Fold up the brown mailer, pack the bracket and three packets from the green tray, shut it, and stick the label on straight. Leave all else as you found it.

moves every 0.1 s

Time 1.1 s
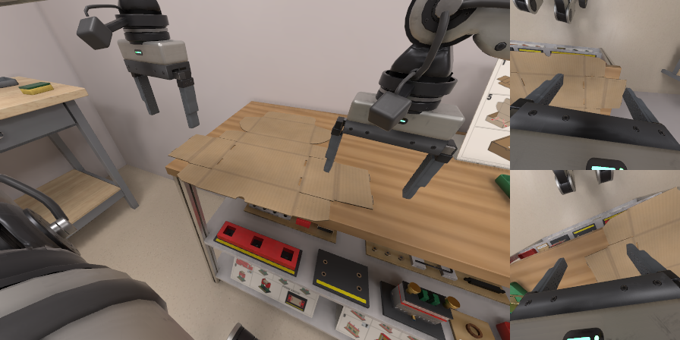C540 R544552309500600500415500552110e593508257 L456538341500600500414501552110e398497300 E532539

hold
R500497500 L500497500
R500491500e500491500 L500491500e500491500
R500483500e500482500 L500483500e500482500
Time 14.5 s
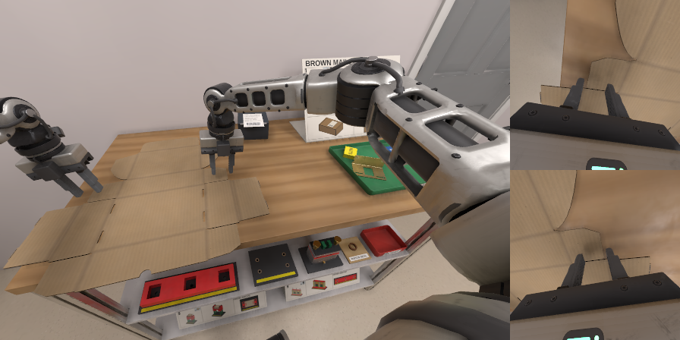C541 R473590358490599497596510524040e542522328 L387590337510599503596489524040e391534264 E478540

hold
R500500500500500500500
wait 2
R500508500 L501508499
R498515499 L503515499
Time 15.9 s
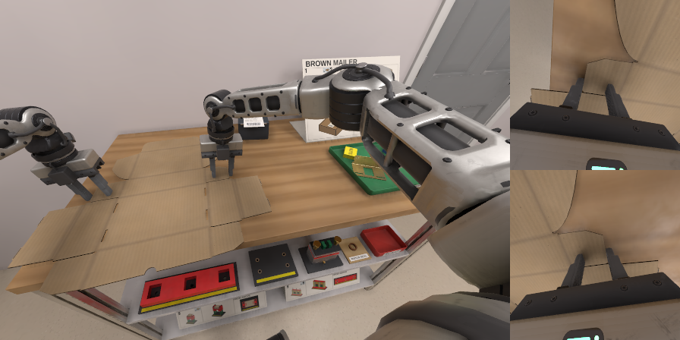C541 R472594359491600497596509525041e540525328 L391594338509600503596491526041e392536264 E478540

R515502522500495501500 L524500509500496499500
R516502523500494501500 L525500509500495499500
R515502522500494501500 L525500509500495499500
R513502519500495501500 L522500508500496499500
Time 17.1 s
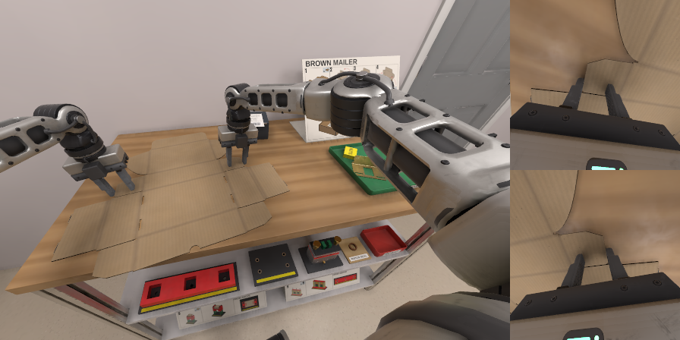C541 R482594373491600497593510536041e541528329 L404595342508600503593491537041e396536268 E478540

R498502496 L504495501
R498501494499501501500 L504490502
R497497494499501501500 L506486502
R496491496 L508484503
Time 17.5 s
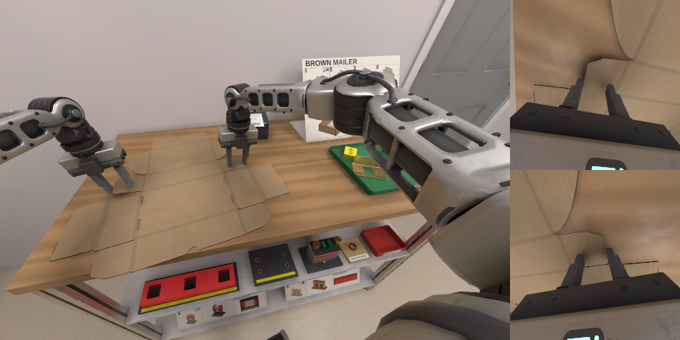C541 R483593372491600497593509535042e542527328 L404590342508600504593491536041e395535268 E478540

R494484497 L510481504501501496500
R492480496 L514479505502501494500
R488478495498499504500 L517479506503500492500
R484477493497499507500 L521482507503500491500
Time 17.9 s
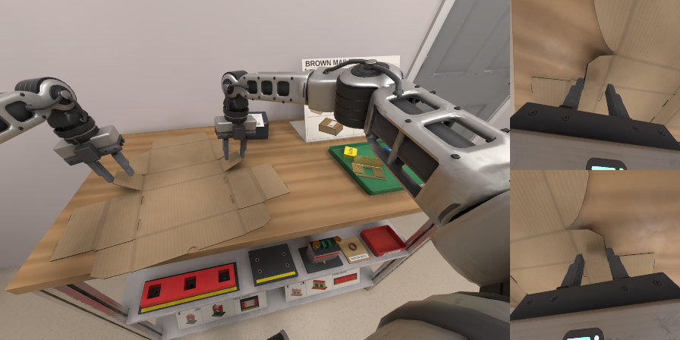C541 R480585371489599496593512535042e542524328 L409581344515599506592483535041e396532268 E478540

R479479492497500509500 L524485509503500490500
R476481490496500510500 L526489510503501490487
R472486489495499511500 L525495510503501490500
R471492488495499511487 L524501509504500490500
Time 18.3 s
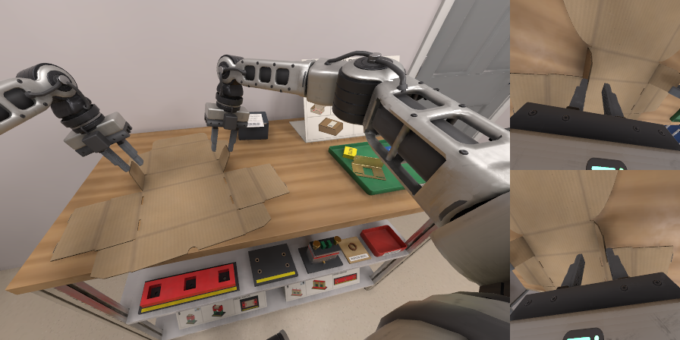C540 R471576368475597491590526534040e541522328 L419576348528595511589470534028e398531270 E478540

R472500489496500510500 L523506509504500490500
R475506489496500510500 L522511509503500491500
R476512490495500510500 L521516509503500491500
R477517490495500509500 L520518508503500491500
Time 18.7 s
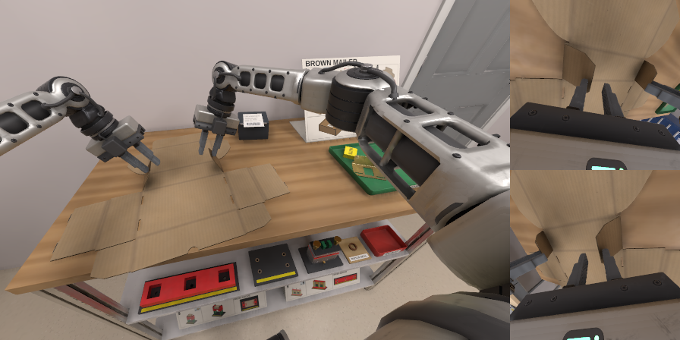C541 R460578364462591486586540532028e539525328 L428580351540590515584457532028e399535271 E478540

R477517491496500510500 L517517507503500492500
R481519492497500510500 L514517505503500492500
R486520495497500508500 L510518504503500493500
R491519497497500507500 L507516503502500494500
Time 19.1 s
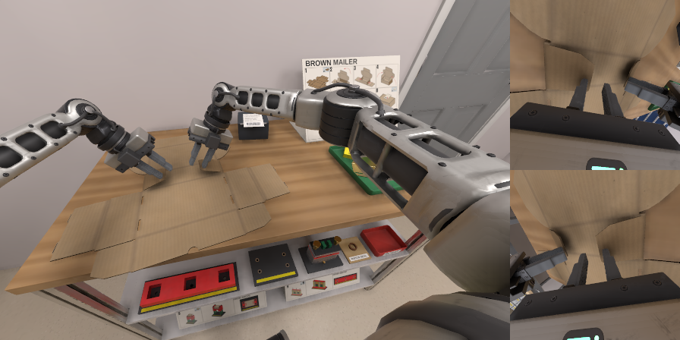C541 R453586361451585481580552530028e538533328 L434588353550585519579447530028e400542271 E478540

R495516498498500506500 L503510501
R498510499 L500503500
R503495501501500497500 L495490498499500505500
R508482503503500490500 L489479496497500510500
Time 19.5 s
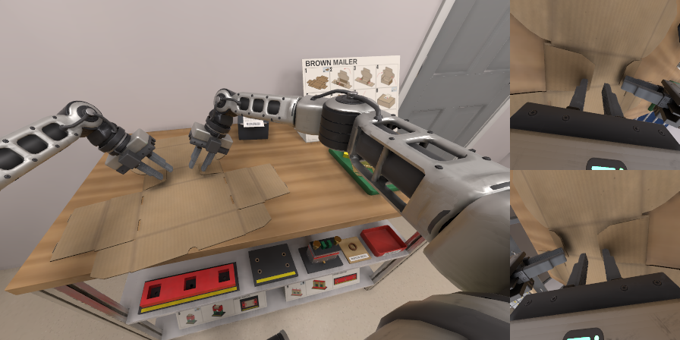C541 R453587361451585481580553530028e539535328 L433586353547586518581449530028e400542271 E478540

R518472507505500486500 L482473493495500513500
R526472509506500485500 L475475490494500514500
R533481513506500485500e504474499 L469483489494500514500
R536490511506500485500 L468491485495500514500
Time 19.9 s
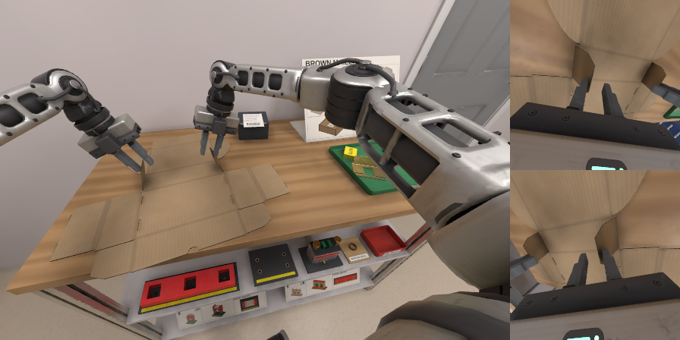C541 R465578365471595489589531534028e539524328 L421577348529595511589469534028e399533271 E478540

R534496492504500489500 L481497472496500510500
R531500471502500494512 L497501458498500506512
R530504462501500496500 L503504452499500504500
R531508463501500496500 L502508451498500504500
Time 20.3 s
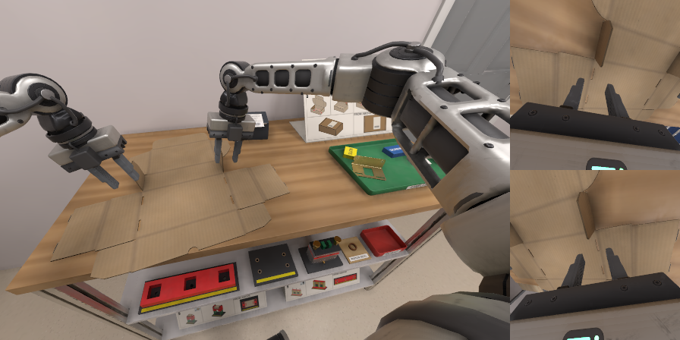C541 R479578354480598493591521534040e553519328 L419578331519598508592479534040e388531260 E478540

R532511464501499495500 L500511452497500504500
R534512464501499495500 L499513451497500504500
R534513464501500495500e533494491 L499513450498500504500
R534514464501500495500 L499514450498500504500
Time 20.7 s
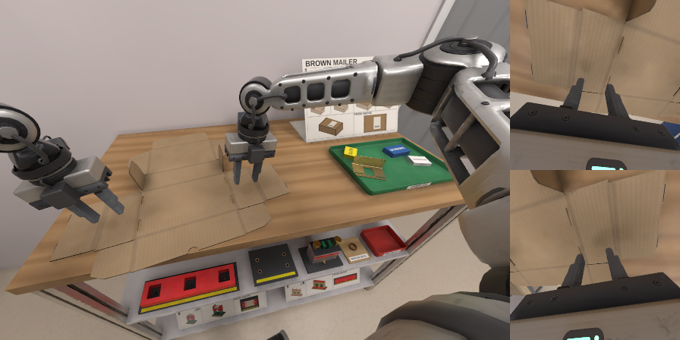C541 R493583339487599496593514535040e568516325 L418583310512599506593487535040e378533245 E478540

R530517464501500496500 L502518453498500503500
R525522465 L505523457498500502500
R515517476500500499500 L505517471e495502483
R506507491 L503507488
